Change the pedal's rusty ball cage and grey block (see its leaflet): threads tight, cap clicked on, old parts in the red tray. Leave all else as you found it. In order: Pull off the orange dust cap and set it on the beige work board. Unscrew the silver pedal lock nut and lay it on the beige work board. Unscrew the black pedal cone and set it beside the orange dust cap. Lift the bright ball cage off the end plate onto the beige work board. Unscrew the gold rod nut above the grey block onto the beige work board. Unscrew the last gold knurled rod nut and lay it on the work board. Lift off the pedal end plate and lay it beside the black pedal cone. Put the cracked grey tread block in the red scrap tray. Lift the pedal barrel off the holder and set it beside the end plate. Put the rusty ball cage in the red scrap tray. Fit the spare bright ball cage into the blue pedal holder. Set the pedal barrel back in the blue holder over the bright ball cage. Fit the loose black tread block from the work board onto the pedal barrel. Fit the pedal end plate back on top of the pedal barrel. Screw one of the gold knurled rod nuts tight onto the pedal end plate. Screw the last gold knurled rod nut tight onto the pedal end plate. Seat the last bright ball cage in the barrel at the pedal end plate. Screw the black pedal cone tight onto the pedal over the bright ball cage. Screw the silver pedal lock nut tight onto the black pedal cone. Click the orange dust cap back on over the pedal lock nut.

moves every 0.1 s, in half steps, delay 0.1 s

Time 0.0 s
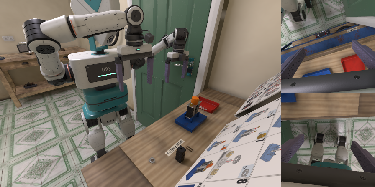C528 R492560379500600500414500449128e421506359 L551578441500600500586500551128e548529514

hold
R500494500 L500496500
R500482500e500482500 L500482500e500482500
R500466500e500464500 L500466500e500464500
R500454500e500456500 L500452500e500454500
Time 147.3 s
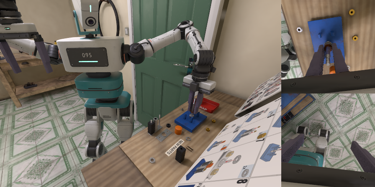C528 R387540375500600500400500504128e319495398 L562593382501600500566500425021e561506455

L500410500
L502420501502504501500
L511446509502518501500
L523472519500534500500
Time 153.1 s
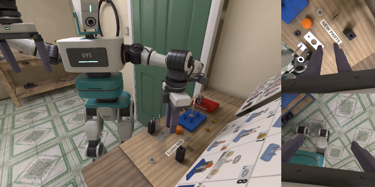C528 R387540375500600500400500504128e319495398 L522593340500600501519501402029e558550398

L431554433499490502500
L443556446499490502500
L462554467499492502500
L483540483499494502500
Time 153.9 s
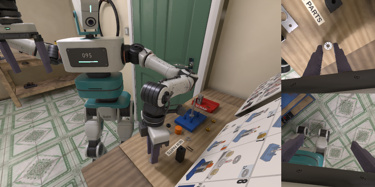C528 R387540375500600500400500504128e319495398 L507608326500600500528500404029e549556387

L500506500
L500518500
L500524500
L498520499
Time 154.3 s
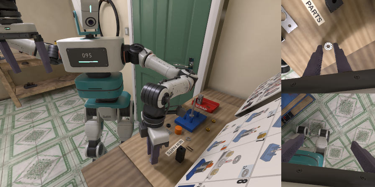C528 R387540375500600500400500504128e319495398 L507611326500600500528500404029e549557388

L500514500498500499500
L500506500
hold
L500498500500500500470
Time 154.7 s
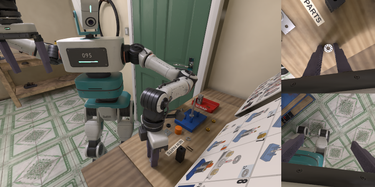C528 R387540375500600500400500504128e319495398 L507613326500600500528499404029e549558388

hold
L500500500
hold
hold
hold
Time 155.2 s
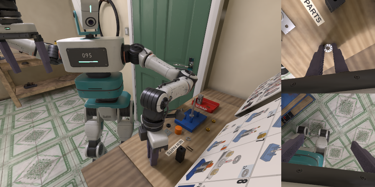C528 R387540375500600500400500504128e319495398 L507613327500600500528500404021e549558388

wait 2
L503476503500498500500
L511452509500494500500
L529436528500490500500
L545432549502488501500
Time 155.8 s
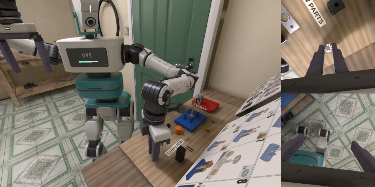C528 R387540375500600500400500504128e319495398 L510604329500600499532499405021e552555390

L559432561502486501500
L565438566503486500500
L565440566503486500500
L564440567502486501500
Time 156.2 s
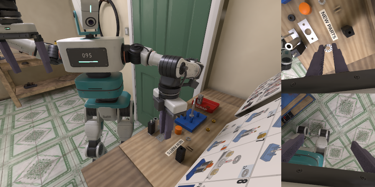C528 R387540375500600500400500504128e319495398 L524590343500600500542500409021e562546404

L564438567500486500500
L565438569501488498500
L565440566503488500500
L565440566502486501500
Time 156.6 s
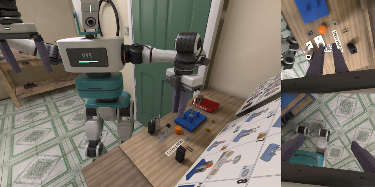C528 R387540375500600500400500504128e319495398 L538576358500600499550499414021e568536422

L567444567500486500500
L569450571501486498500
L572464574503486500500
L570478572502486501500e477430605
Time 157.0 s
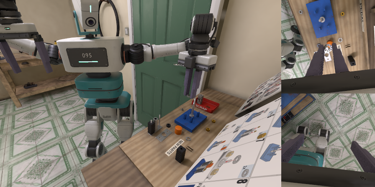C528 R387540375500600500400500504128e319495398 L553566373500600500559500420021e568525442

L556496558500488500500e471432590
L537508537500488497500e475450557
L519510518e486476527
hold
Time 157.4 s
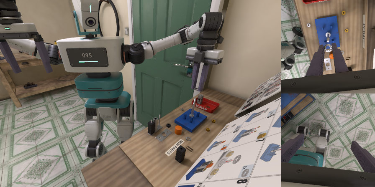C528 R387540375500600500400500504128e319495398 L562566382500600500566500425021e563514456

hold
hold
L500524497
L500548497
L501552498
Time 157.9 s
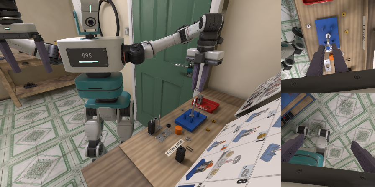C528 R387540375500600500400500504128e319495398 L562570382500600500566500425021e563514456

L500546500
L500544500
L500548500
L500560500
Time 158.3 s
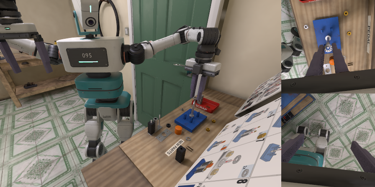C528 R387540375500600500400500504128e319495398 L562580382500600500566500424021e562514457

L500574500
L500580500
L500574500
L500554500
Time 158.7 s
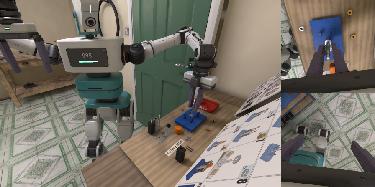C528 R387540375500600500400500504128e319495398 L562596382500600500566500425021e563515456

L500534500
L500516500
hold
hold
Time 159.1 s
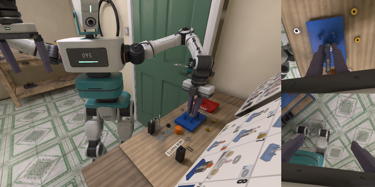C528 R387540375500600500400500504128e319495398 L562603382500600500566500424021e564515455

L500500500500500500510
hold
hold
hold
hold
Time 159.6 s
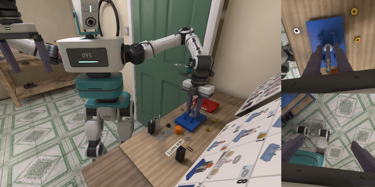C528 R387540375500600500400500504128e319495398 L562603382500600500566500424031e564515455

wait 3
L500474500
L500446500
L500422500
L500408500
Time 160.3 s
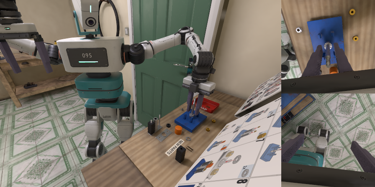C528 R387540375500600500400500504128e319495398 L562595382501600500566499424031e563514457

L500410500
L496422499502500501503e503504497
L482450493e507510488
L464476487
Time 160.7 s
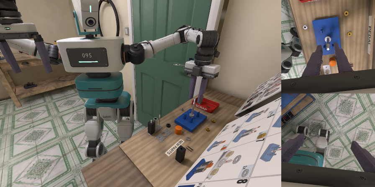C528 R387540375500600500400500504128e319495398 L561577382500600500566500425031e563514457

L435498478
L413510471
L406516467
L404520466499498502500
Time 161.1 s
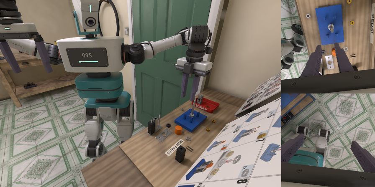C528 R387540375500600500400500504128e319495398 L546576377501600500566500424034e566518447

L404522466
L404522469
L407526468
L414530469
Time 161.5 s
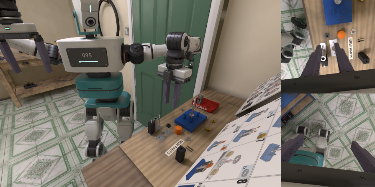C528 R387540375500600500400500504128e319495398 L525581370500600500566499425034e568534425

L438536478
L465536489
L485522496
hold
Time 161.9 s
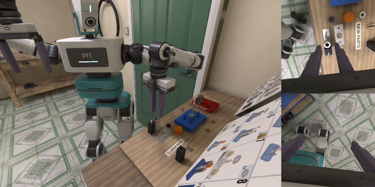C528 R387540375500600500400500504128e319495398 L514588366500600500566500425034e566544415

hold
L500500500
L500502500
L502516501
L500532503
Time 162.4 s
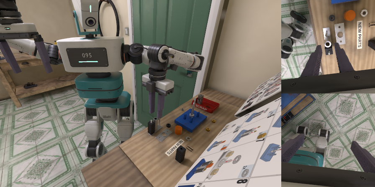C528 R387540375500600500400500504128e319495398 L513589365500600500566500425034e566544415

L500548503
L500558500500500500500
L500548500
L500530500
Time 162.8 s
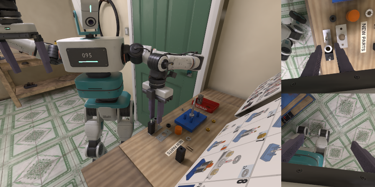C528 R387540375500600500400500504128e319495398 L513600366500600500566500425034e567544418

L500514500
hold
hold
L500500500500500500466
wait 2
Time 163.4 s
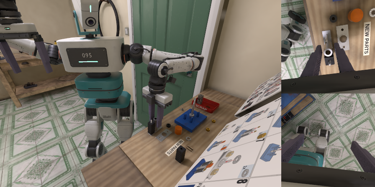C528 R387540375500600500400500504128e319495398 L514603366500600500566500425034e567544418

hold
hold
hold
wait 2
L504476501
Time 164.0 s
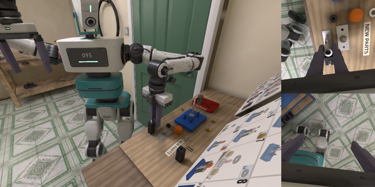C528 R387540375500600500400500504128e319495398 L514603366500600500566500425020e567544418

L510450503
L531428510
L553418517
L566418523
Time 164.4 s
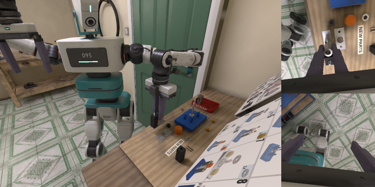C528 R387540375500600500400500504128e319495398 L520589368500600500566500425020e568536424

L572424525
L574426524e497444570
L575428525e492458558
L578436527
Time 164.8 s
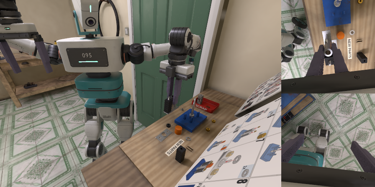C528 R387540375500600500400500504128e319495398 L536573373499600500566500425020e568522440

L584444530e482452563
L591460530e478452562
L591478530e481470552
L572498525
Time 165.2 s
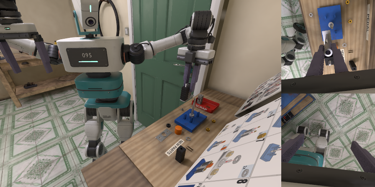C528 R387540375500600500400500504128e319495398 L555564380499600500566500425020e564514453

L549510516501502498500
L523510506
L507502501
hold
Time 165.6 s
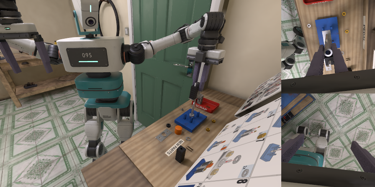C528 R387540375500600500400500504128e319495398 L562566382500600500566500424020e563513456

hold
L499512502
L499528502
L499550502
L500570500
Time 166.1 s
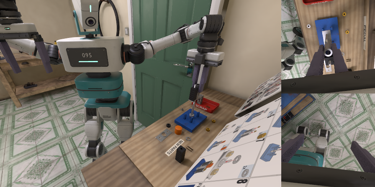C528 R387540375500600500400500504128e319495398 L562570382500600500566500424020e562513457

L500582500
L499584502
L500566500
L500542500
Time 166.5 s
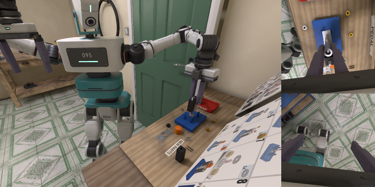C528 R387540375500600500400500504128e319495398 L562588382500600500566500424020e563514457

L499518502
hold
hold
L500500500500500500514
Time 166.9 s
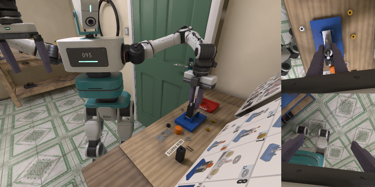C528 R387540375500600500400500504128e319495398 L562592382500600500566500425020e563514457

hold
hold
hold
hold
hold
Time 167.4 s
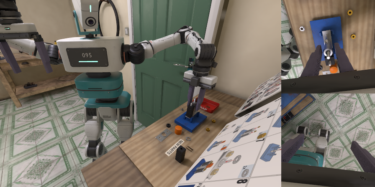C528 R387540375500600500400500504128e319495398 L562592382500600500566500424034e563514457

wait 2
L500474500
L500448500
L500432500
L497432497
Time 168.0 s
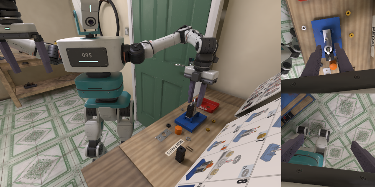C528 R387540375500600500400500504128e319495398 L562582382500600500566500425034e562513457

L491452485
L482476465
L468496441
L459510420
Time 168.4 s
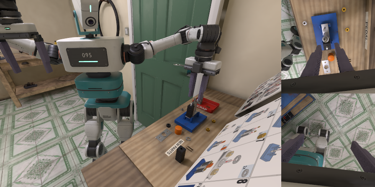C528 R387540375500600500400500504128e319495398 L558575375500600500566500424034e565516449

L453518413
L451524411
L453526413
L453528413
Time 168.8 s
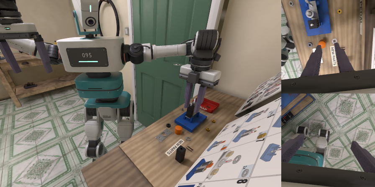C528 R387540375500600500400500504128e319495398 L548580356500600501566501425034e568535424

L451528411e472572395
L451530411e468534407
L454532414e467512419
L458536422e467510432
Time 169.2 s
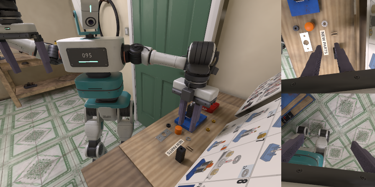C528 R387540375500600500400500504128e319495398 L537586337500600501566501425034e561546402

L471538443e477510458
L482538468
L493524487
hold
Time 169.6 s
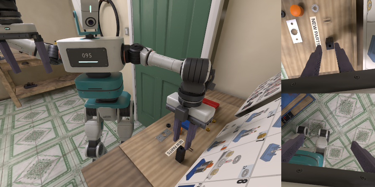C528 R387540375500600500400500504128e319495398 L533594328500600501566500425034e557548396

L500502500
hold
L500504500
L503518497
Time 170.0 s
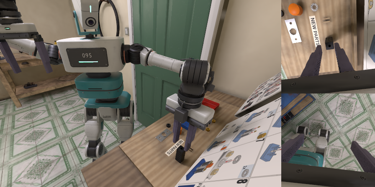C528 R387540375500600500400500504128e319495398 L533594328500600500566500425034e557548396

L503536493500502500500
L502544494
L501540498
L500524500
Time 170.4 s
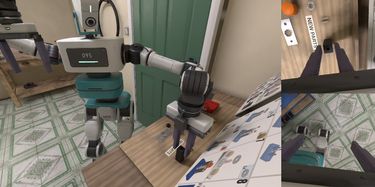C528 R387540375500600500400500504128e319495398 L533602327500600500565500424034e557550397

hold
hold
L500498500500500500466
hold
L500500500
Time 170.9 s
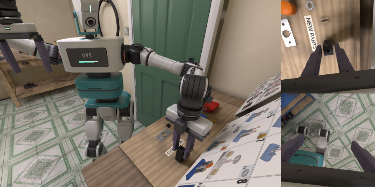C528 R387540375500600500400500504128e319495398 L533603327500600500565500424024e557551397

hold
hold
hold
L502478504
L507454511
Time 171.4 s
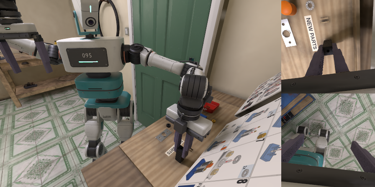C528 R387540375500600500400500504128e319495398 L533602328500600500565500424022e558550397

L521438535
L535436559
L544438577
L546442583
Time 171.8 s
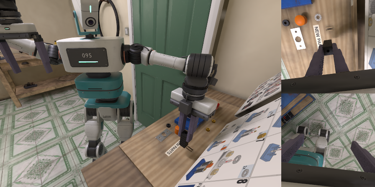C528 R387540375500600500400500504128e319495398 L540588339500600500565499424022e563544407

L546444583
L546446583
L548446583500498500500
L548446583
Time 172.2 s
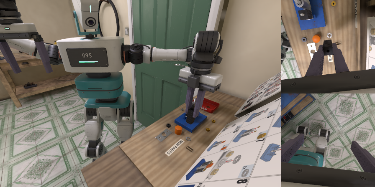C528 R387540375500600500400500504128e319495398 L550576357500600499565499424022e568533426

L549448586502500501500
L549454586
L552464588e479440602
L550476587e466426606
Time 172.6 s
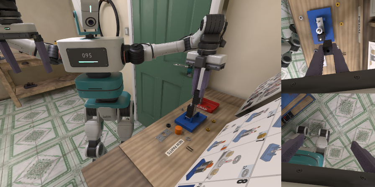C528 R387540375500600500400500504128e319495398 L561566376500600499565500424022e566521448

L537494569e464438582
L524508543e475468549
L512510520
hold
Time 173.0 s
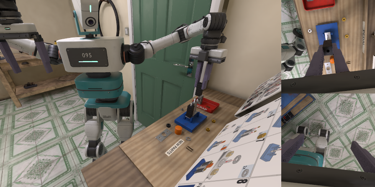C528 R387540375500600500400500504128e319495398 L567566387500600500565500424022e561513461

hold
hold
L501516498500498500500
L500532500
L500534500500498500500
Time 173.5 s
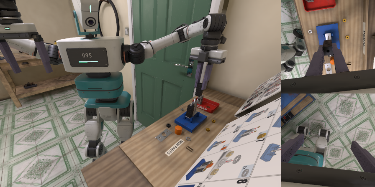C528 R387540375500600500400500504128e319495398 L567569387500600500566500425022e561513461

L498532499
L500544500
L500558500
L500566500
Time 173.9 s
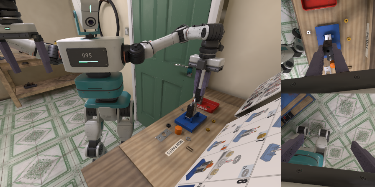C528 R387540375500600500400500504128e319495398 L567578387500600500566500425022e561514462

L500566500
L500550500
L500530500
L500512500
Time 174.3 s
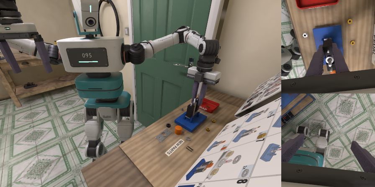C528 R387540375500600500400500504128e319495398 L567590387500600500566500425022e561514461

hold
hold
L500500500500500500513
hold
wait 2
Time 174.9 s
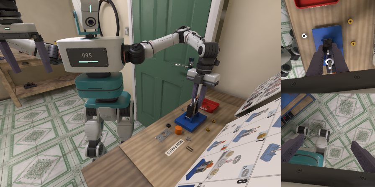C528 R387540375500600500400500504128e319495398 L567591387500600500566500425028e561514461

hold
hold
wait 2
L500472500
L500442500
